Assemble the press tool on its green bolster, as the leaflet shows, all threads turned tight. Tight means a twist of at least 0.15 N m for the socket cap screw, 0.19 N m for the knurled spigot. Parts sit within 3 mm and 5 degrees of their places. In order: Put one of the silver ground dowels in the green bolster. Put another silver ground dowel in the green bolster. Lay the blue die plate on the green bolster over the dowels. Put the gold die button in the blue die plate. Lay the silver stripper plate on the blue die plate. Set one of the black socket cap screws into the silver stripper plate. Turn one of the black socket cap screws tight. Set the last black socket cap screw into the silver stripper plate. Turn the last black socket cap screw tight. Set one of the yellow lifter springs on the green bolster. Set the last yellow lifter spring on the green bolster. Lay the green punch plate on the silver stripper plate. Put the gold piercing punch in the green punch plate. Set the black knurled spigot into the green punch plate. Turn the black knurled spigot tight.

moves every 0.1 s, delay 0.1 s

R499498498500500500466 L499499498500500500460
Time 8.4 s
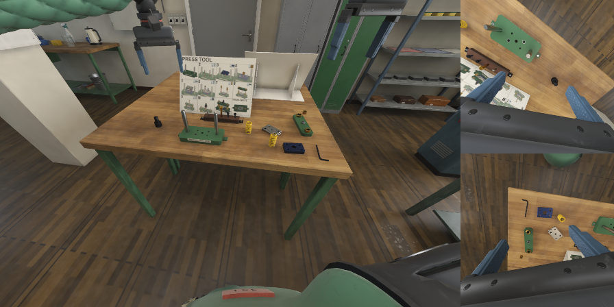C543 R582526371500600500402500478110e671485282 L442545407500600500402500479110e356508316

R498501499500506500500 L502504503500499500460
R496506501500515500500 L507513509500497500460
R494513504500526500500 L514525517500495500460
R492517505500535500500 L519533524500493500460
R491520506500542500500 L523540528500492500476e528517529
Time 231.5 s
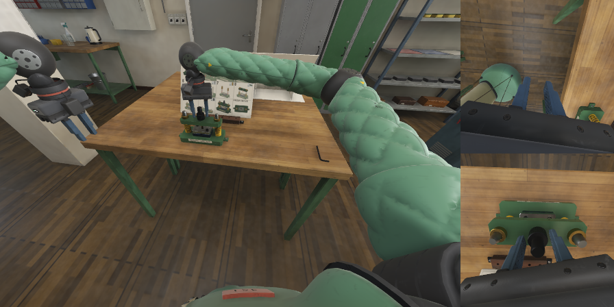C543 R470587402500600500402500480043e594548379 L390576352500600500531500595026e312537253

R501499499500465500500
hold
R501498499
hold
R501498499500500500460
R501499499500500500460
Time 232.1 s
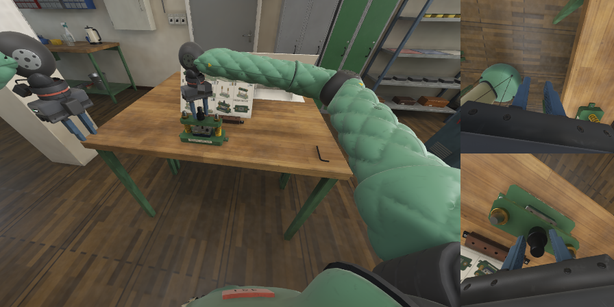C543 R470587402500600500418500443043e593549379 L390576352500600500531500595026e312537253

R501499499500500500460
R501499499500500500465
R501499499500504500500
R501499499500522500500e495500501
R501499499500542500500
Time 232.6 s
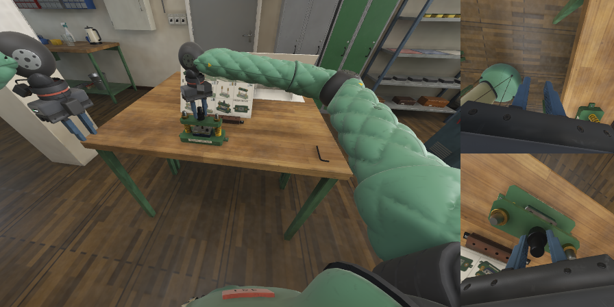C543 R470587402500600500415500447033e593549379 L390576352500600500531500595026e312537253

R501499499500553500500
R501499499500556500500e496498501
R501499499500556500500
R502499499500555500500
R502498499500555500500
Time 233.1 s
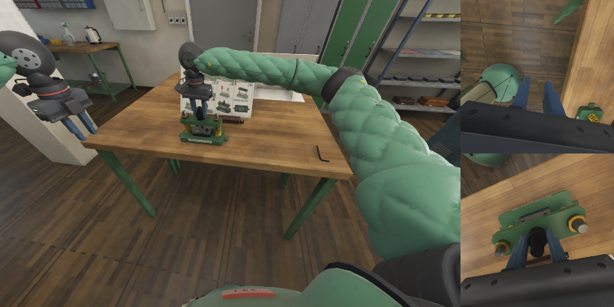C543 R470587402500600500407500537033e594547379 L390576352500600500531500595026e312537253

R502498499500555500500e495498501
R502498499500555500500
R502498499500555500500
R502498499500557500500
R502498499500556500500e494496501
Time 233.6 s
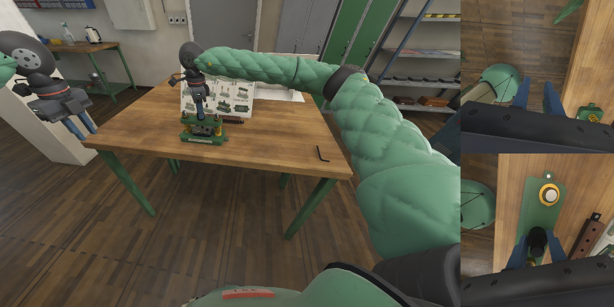C543 R470587402500600500479500598033e594545379 L390576352500600500531500595026e313537253

R502498499500556500500
R502498499500555500500
R502498499500557500500
R502498499500556500500e494496501
R501498499500557500500
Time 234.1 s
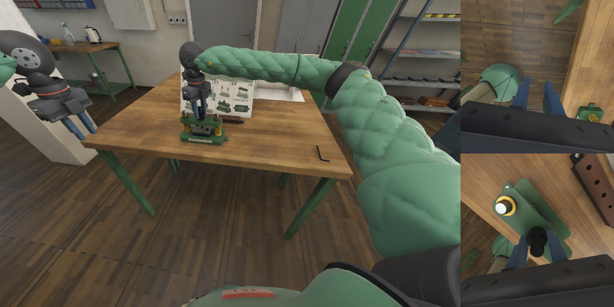C543 R470587402499600500569500572034e595542379 L390576352500600500531500595026e313537253

R501498499500557499500
R501498499500556500500
R501498500500557500500e496494500
R501498500500557500500
R502498499500557500500
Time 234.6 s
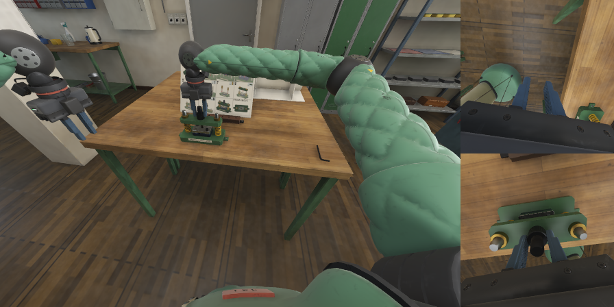C543 R470586402500600500598500483033e594538378 L390575352500600500531500595026e312537253

R501498499500558500500
R502498499500556499500
R501498499501557500500
R501499499500553500500
R502499499500536500500
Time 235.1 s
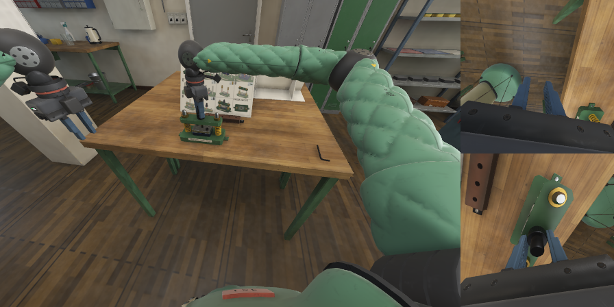C543 R470586402500600500540500408034e595535378 L390575352500600500531500595026e313537253

hold
hold
R501498499500501500500
hold
R501498499500501500519
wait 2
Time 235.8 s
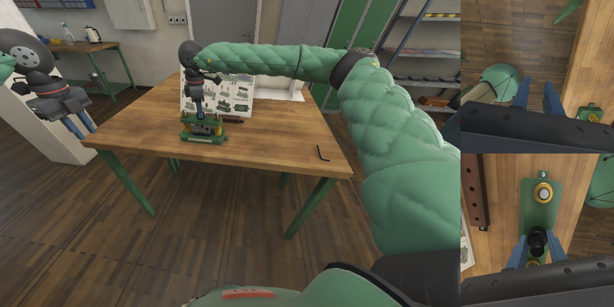C543 R470586402500600500519500402034e594534378 L390575352500600500531500595026e313537253

hold
R501497499
R501490499e494496501
R501480499e495491500
R502471498500499500500
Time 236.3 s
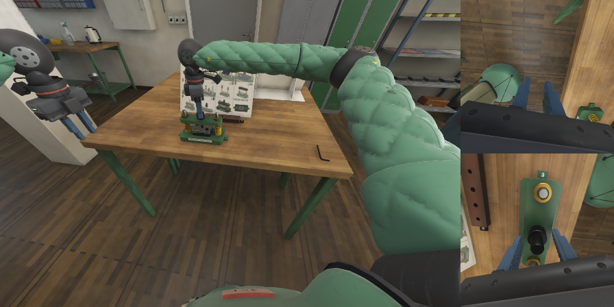C543 R470584402500600500518500402053e594533377 L390575352500600500531500595026e313537253

R504468495500497500500
R507464489500492500500
R512460482500486500500
R514462476500482501500
R515466475500482500500
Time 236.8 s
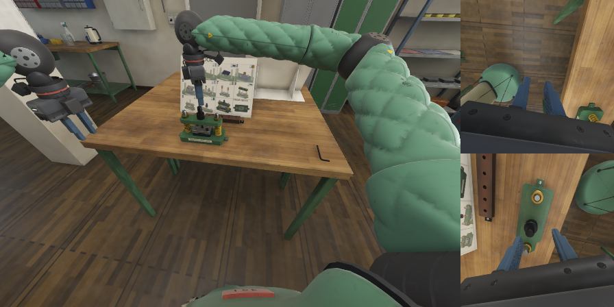C543 R473566397500600500532500405053e596526375 L390576352500600500531500595026e313537253

R513474479500485500500
R510482484499488500500
R506490491
R503496497500498500500
hold
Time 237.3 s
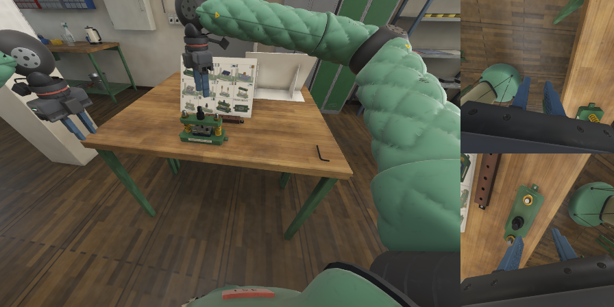C543 R478557390500600500551500414053e601522373 L390576352500600500531500595026e312537253

hold
hold
hold
hold
hold
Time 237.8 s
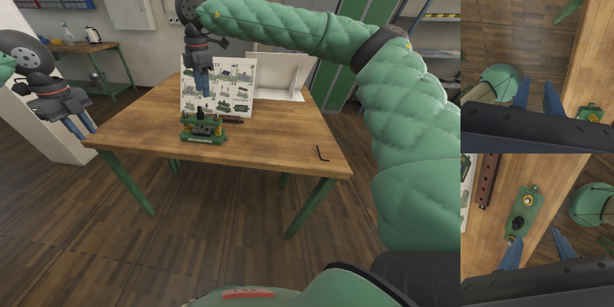C543 R478557390500600500551500414053e602522373 L390576352500600500531500595026e312537253

hold
hold
hold
hold
hold
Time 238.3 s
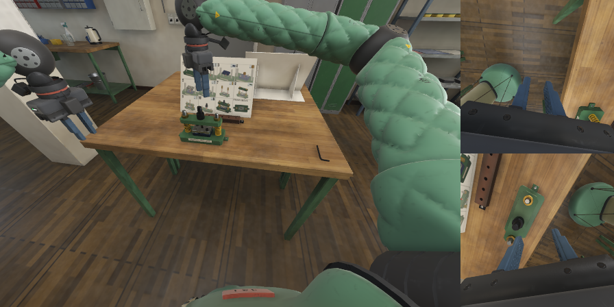C543 R478557390500600500551500414053e602522373 L390576352500600500531500595026e312537253

done
